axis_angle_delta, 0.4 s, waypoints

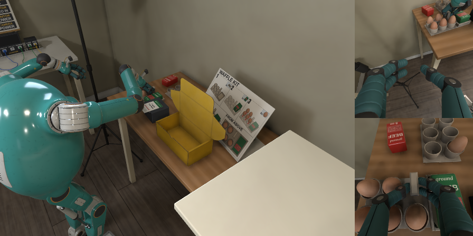R 672 -68 50, 61 -21 -77, -33 -94 -1, 10, tips 0 -12 145, 12 14 147, -12 15 146. L 465 291 139, 71 -33 -62, -56 -80 -21, 26, tips 0 22 145, 12 -21 147, -12 -21 146. Base. Camera -367 -987 916, 64 44 -62, 56 -83 0

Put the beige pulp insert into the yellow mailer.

right position: -0.2 0.0 3.2; rotation: -0.27 -0.64 0.71 0.2; gripper: 0.0; thumb: 0.0 2.7 -1.6; index: 0.0 -2.4 -1.2; middle: 0.0 -2.2 -1.0
left position: 0.0 0.0 0.0; gripper: 2.6; thumb: 0.0 0.0 0.0; index: 0.0 0.0 0.0; middle: 0.0 0.1 0.0
base: 0.0 0.0 0.0
